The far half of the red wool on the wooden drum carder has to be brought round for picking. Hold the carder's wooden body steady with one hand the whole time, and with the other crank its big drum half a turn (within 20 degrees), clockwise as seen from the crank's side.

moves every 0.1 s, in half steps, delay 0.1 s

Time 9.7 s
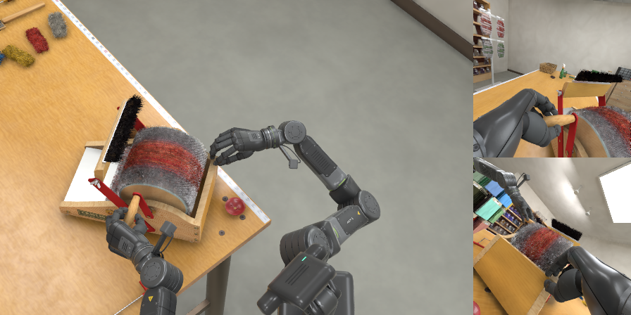C557 R508853470425561475442421481010t516536623i522557626m504567625r487563622l472556609e610878448 L458819407503560580596520482017t516468624i522437626m504436626r488444622l472441609e480800285

L553508488e504492496
L546514489e503496499
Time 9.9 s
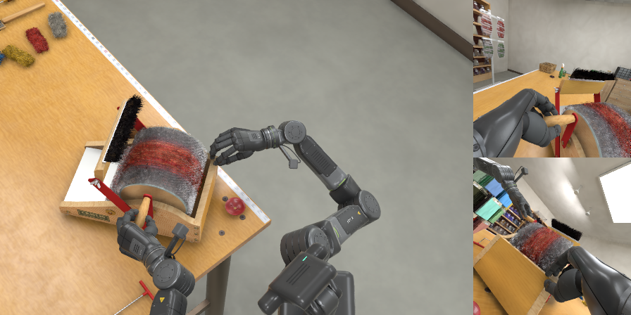C557 R508853470425561475442421481010t516537623i522557626m504567625r487564622l472556609e610879448 L465819406503560580596520481017t516469624i522437626m504436626r488444622l472441609e480799284

L538516492e500500500
L530516493
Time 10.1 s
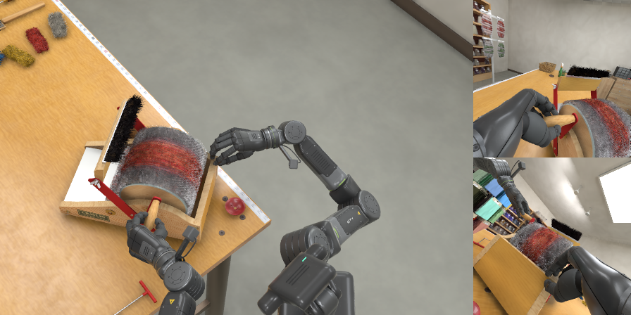C557 R508853470425561475442421481010t517537623i522557626m504567625r487563622l472556609e610878448 L469820405503560580596520481017t515469624i522437626m504437626r488444622l472441609e480799284

L523516494
L516512495
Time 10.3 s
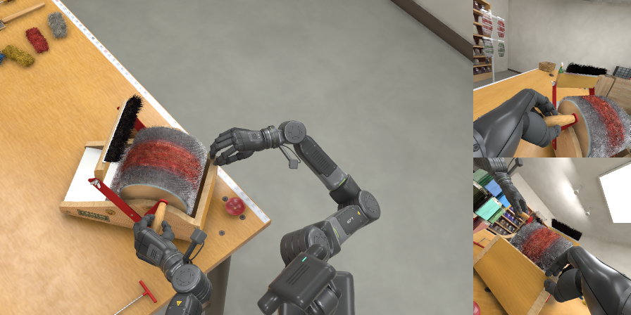C557 R508853470425561475442421481010t517537623i522557626m504567625r487564622l472556609e610879448 L472822405503560580596520481017t515469624i522437626m504437626r488444622l472441609e480800284

L511510496t501480493i498515495m500508496
L504506497t500492498i499506499m500503499
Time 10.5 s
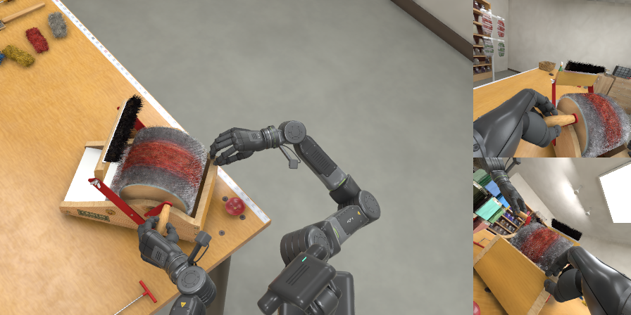C557 R508853470425561475442421481010t517537623i522557626m504567625r487564622l472556609e610879448 L474823404503560580596520481017t515469624i522437626m504437626r488444622l472441609e480800284

L499504497t500501500i500499500m500499500
Lm500498500r500498500l500498500
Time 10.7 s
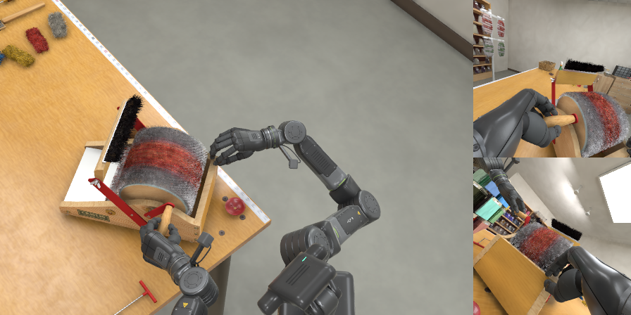C557 R508853470425561475442421481010t517537623i522557626m504567625r487564622l472556609e610879448 L475824404503560580596520481019t515470624i522437626m504437626r488444622l472441609e480800284

Lt500501500i500498500m500498500r500497500l500497500
Lt500501500i500497500m500497500r500497500l500497500
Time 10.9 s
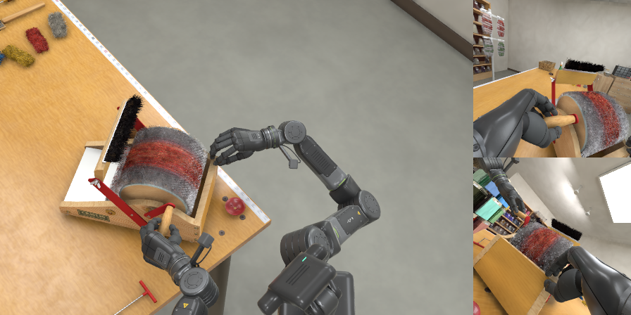C557 R508853470425561475442421481010t517537623i522557626m504567625r487563622l472556609e610878448 L475824404503560580596520481021t516472624i522436626m504435626r488442622l472440609e480800284

Lt500504500i500495500m500495500r500494500l500494500
Lt500510500i500491500m500491500r500488500l501489500
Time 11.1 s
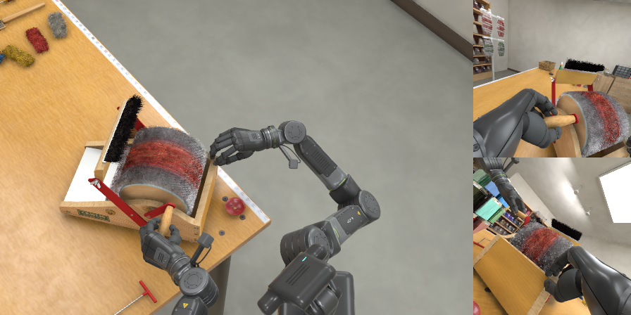C557 R508853470425561475442421481010t517537623i522557626m504567625r487563622l472556609e610878448 L475824404503560580596520481024t515473625i522434626m504433626r488440622l472438609e480800284

Lt500514500i500487500m500487500r500484500l500485500
Lt500515500i499486500m500486500r500481500l500484500
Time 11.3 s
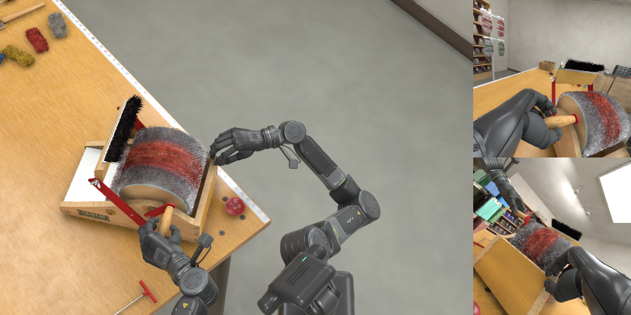C557 R508853470425561475442421481010t517537623i522557626m504567625r487563622l472556609e610878448 L475824404503560580596520481036t515479625i522428626m504427626r488432622l473430609e480800284

L495500497t500509500r500486500l500489500
hold
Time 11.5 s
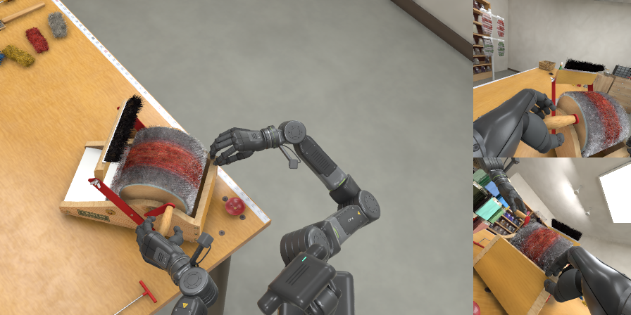C557 R508853470425561475442421481010t517537623i522557626m504567625r487563622l472556609e610878448 L475824404503560580596520481055t515488625i521418626m504418626r488420622l472419609e480800284

Ll500496500
Ll500496500
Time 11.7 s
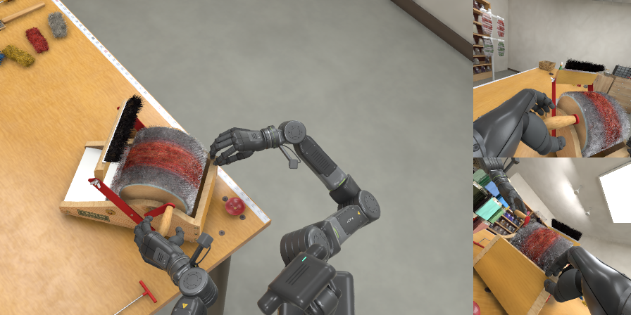C557 R508853470425561475442421481010t517537623i522557626m504567625r487563622l472556609e610878448 L475824404503560580596520481060t515491625i521416626m504416626r488416622l472415609e480800284

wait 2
L495498493
L494498486
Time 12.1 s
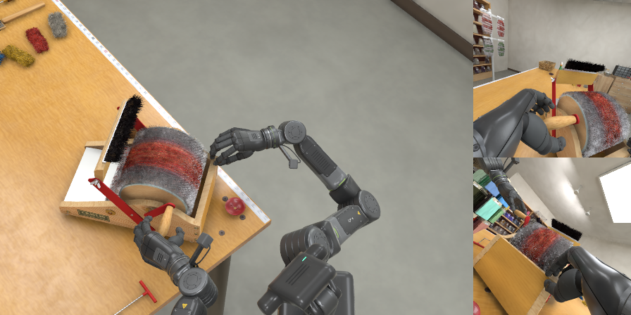C557 R508853470425561475442421481010t517537623i522557626m504567625r487563622l472556609e610878448 L475824404503560580596520481060t515491625i521416626m504416626r488415622l472413609e480800283

Rt499501500i499497499l500503500 L493500474e504494478
R495506497t499496501i499504499r500501500l500507500 L492502467
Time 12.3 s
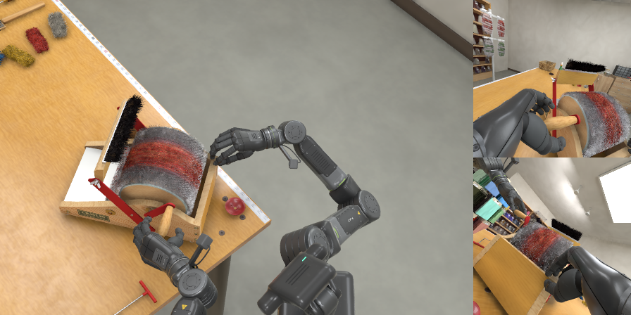C557 R508853470425561475442421481010t517537623i522557626m504567625r487563622l472557609e610878448 L474824402503560580596520481060t515491625i521416626m504416626r488415622l472413609e480800281

R498502499t498492501i500509499m500499500r500502500l500507500 L489500459
R506496501t499492501i500508499l500508500 L488500453
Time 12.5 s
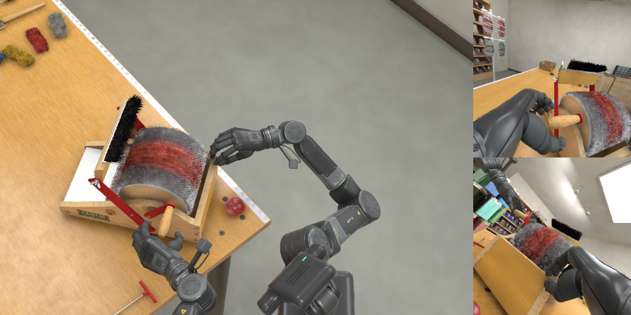C557 R508853470425561475442421480013t516535624i521559626m504567625r487564622l472561609e610878448 L474824399503560580596520481060t515491625i521416626m504416626r488415622l472413609e480800277

R516482504501500498500m500498500r500502500 L489500445
R525468508t500497500i500503500m500499500r500502500l500505500 L492500440e510504440
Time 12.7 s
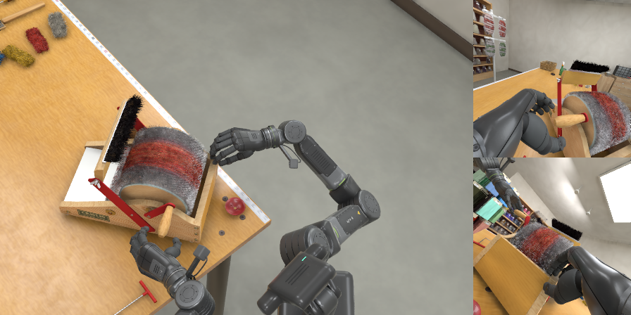C557 R509853470425561475442421480022t515529624i521565625m504566625r487565622l472566609e611878448 L472824394503560580596520481060t515491625i521416626m504416626r488415622l472413609e481801272

R531456509t500493500i500507500m500506500r500507500l500508500 L496498437e514502440
R533448510t500488500i500512500m500512500r500511500l501512500 L496498440e516502441
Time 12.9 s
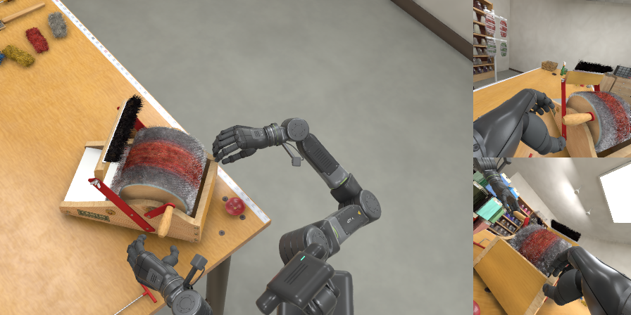C557 R511849471425562475442421480024t515528624i521567625m504566625r487567622l472569609e612876448 L472824389503560580596520481060t515491625i521416626m504416626r488415622l472413609e482802266

R531438509t500488500i500511500m500512500r500511500l501512500 L499500444
R530432508i500507500r500507500l500507500 L501500449
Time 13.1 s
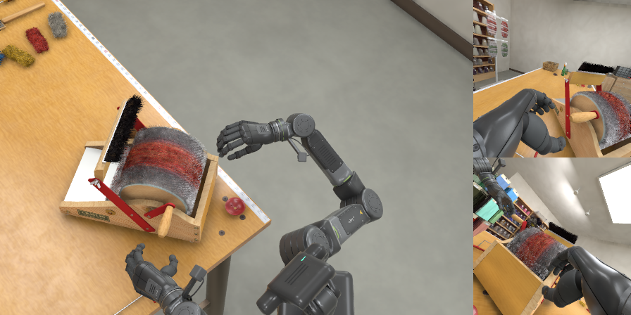C557 R515844472425562475442421480040t515520624i521575625m504574625r487575622l472577609e612874449 L472824383503560580596520481060t515491625i521416626m504416626r488415622l472413609e483802260

R524434505 L504500457
R518440504 L504500464
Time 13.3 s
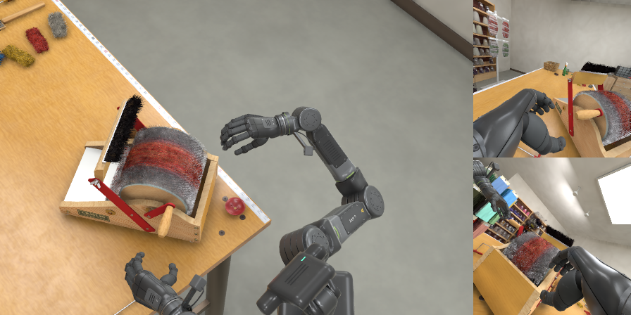C557 R518837473425562475442421480049t515515624i521579625m504579626r487579622l472582609e612871451 L472824378503560580596520481060t515491625i521416626m504416626r488415622l472413609e485803256

R510454503 L504500473
R505468503 L504500482
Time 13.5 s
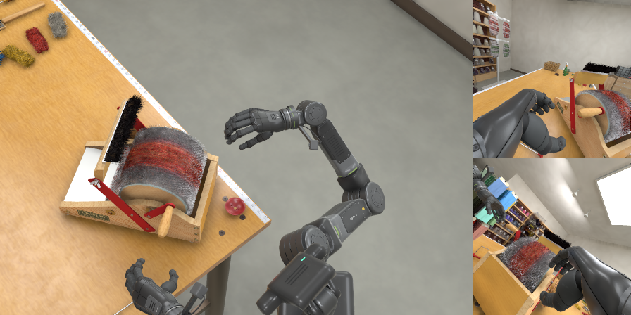C557 R520832474425562475442421480050t515515624i521579625m504579626r487579622l472582609e612869453 L473824375503560580596520481060t515491625i521416626m504416626r488415622l472413609e486804253

R502482501 L501500489
hold
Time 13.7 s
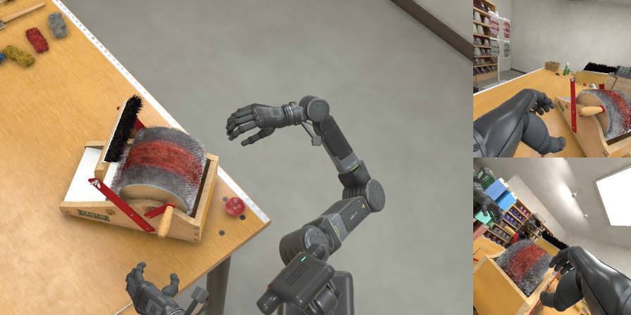C557 R521829474425562475442421480050t515515624i521579625m504579626r487579622l472582609e612868454 L474824374503560580596520481060t515491625i521416626m504416626r488415622l472413609e486804252

R497498496
hold
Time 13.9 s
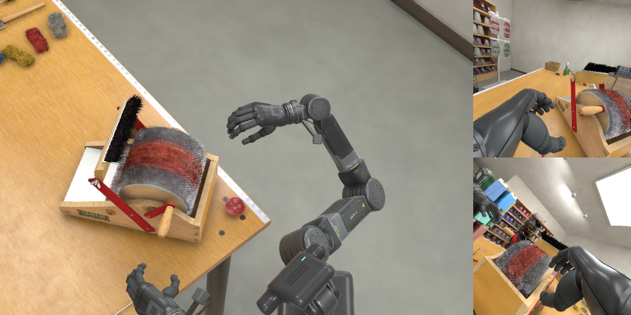C557 R521829474425562475442421480050t515515624i521579625m504579626r487579622l472582609e612868454 L474824373503560580596520481060t515491625i521416626m504416626r488415622l472413609e486804252

hold
hold
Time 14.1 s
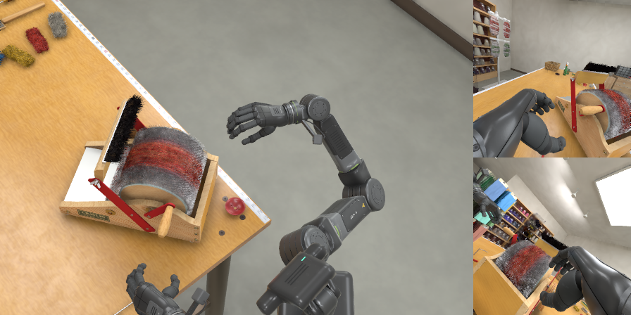C557 R521829474425562475442421480050t515515624i521579625m504579626r487579622l472582609e612868454 L473824373503560580596520481060t515491625i521416626m504416626r488415622l472413609e486804252

L498498499
R496498498
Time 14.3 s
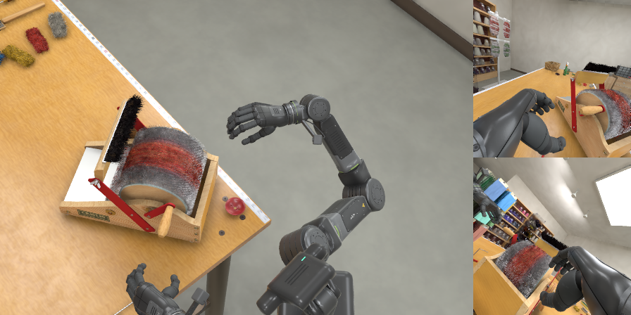C557 R521829474425562475442421480050t515515624i521579625m504579626r487579622l472582609e612868454 L473824373503560580596520481060t515491625i521416626m504416626r488415622l472413609e486804252

hold
hold
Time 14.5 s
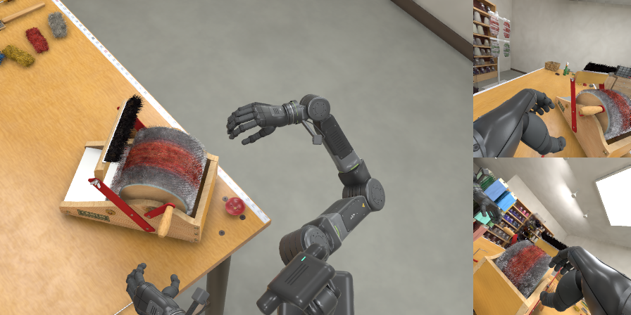C557 R520829474425562475442421480050t515515624i521579625m504579626r487579622l472582609e612868454 L474824374503560580596520481060t515491625i521416626m504416626r488415622l472413609e486804252

hold
hold
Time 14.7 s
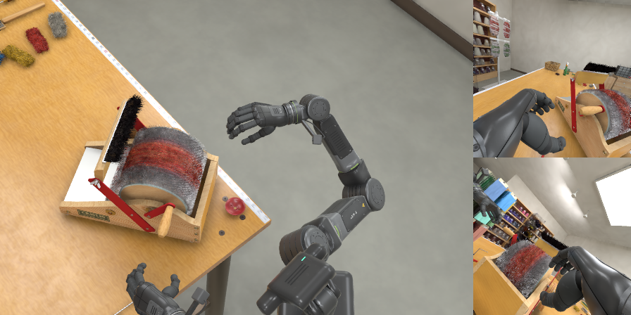C557 R520829474425562475442421480050t515515624i521579625m504579626r487579622l472582609e612868454 L474824374503560580596520481060t515491625i521416626m504416626r488415622l472413609e486804252

done
